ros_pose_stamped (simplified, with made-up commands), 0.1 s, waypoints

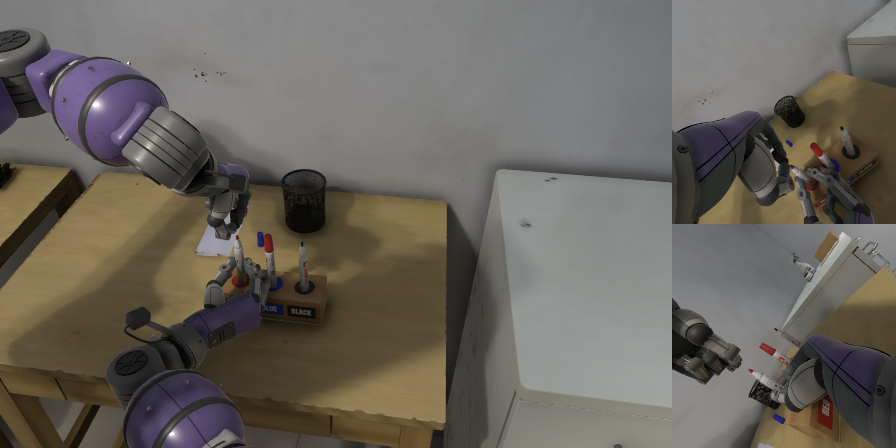R 507 160 836, 55 84 2, 84 -55 -4, 6, tips 20 36 124, 18 56 125, 8 57 125, -10 43 56. L 509 168 904, -1 0 -100, -75 -67 1, 2, tips 17 -34 107, 19 -56 109, 6 -45 62, -11 -44 55. Base. Camera 280 -439 1428, 43 64 -63, 83 -56 0
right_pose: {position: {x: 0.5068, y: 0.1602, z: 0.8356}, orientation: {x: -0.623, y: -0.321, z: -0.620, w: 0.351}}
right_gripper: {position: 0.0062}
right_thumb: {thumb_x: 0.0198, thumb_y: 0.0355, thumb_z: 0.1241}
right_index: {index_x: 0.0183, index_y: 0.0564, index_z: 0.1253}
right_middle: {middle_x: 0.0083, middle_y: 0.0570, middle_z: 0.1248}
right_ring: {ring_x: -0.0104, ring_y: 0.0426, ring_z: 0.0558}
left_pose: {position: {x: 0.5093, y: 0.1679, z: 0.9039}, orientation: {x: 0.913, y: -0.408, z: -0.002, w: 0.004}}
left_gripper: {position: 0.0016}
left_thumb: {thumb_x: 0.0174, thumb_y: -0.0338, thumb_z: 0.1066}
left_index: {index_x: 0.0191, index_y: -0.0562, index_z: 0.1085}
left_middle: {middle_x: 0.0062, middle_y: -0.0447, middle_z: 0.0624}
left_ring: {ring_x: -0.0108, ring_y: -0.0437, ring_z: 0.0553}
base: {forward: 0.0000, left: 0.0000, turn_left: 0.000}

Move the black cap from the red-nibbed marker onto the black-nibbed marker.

right_pose: {position: {x: 0.5052, y: 0.1613, z: 0.8356}, orientation: {x: -0.629, y: -0.323, z: -0.613, w: 0.353}}
right_gripper: {position: 0.0000}
right_thumb: {thumb_x: 0.0199, thumb_y: 0.0345, thumb_z: 0.1241}
right_index: {index_x: 0.0182, index_y: 0.0566, index_z: 0.1254}
right_middle: {middle_x: 0.0092, middle_y: 0.0572, middle_z: 0.1249}
right_ring: {ring_x: -0.0104, ring_y: 0.0428, ring_z: 0.0560}
left_pose: {position: {x: 0.5259, y: 0.1567, z: 0.9039}, orientation: {x: 0.913, y: -0.409, z: 0.001, w: -0.002}}
left_gripper: {position: 0.0000}
left_thumb: {thumb_x: 0.0186, thumb_y: -0.0403, thumb_z: 0.1037}
left_index: {index_x: 0.0204, index_y: -0.0483, index_z: 0.1044}
left_middle: {middle_x: 0.0063, middle_y: -0.0448, middle_z: 0.0624}
left_ring: {ring_x: -0.0108, ring_y: -0.0437, ring_z: 0.0554}
base: {forward: 0.0000, left: -0.0006, turn_left: 0.001}
